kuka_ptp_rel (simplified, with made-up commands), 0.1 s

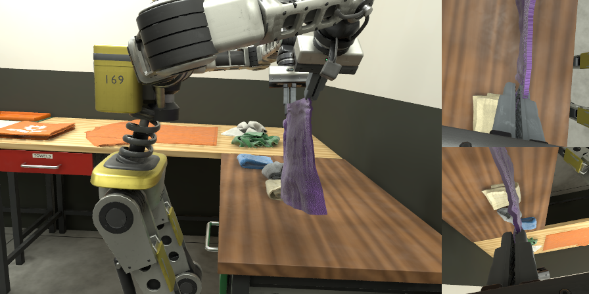R joints 109 78 -91 109 135 -83 122, 368 -244 1137, -2 66 -75, -100 -3 0, 3. L joints 95 28 -81 110 100 -77 -16, 375 -15 1072, 1 -38 -92, -99 15 -7, 3. Torso joints 436. Base. Camera 173 -966 1184, 2 97 -22, 100 -1 5

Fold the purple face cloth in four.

R: PTP_REL {A1 -0.58, A2 1.52, A3 -0.16, A4 0.62, A5 0.19, A6 0.39, A7 -0.85}
R: GRIP(2.4)
L: PTP_REL {A1 1.28, A2 -1.14, A3 -0.01, A4 -0.16, A5 0.80, A6 -1.40, A7 3.04}
L: GRIP(1.0)
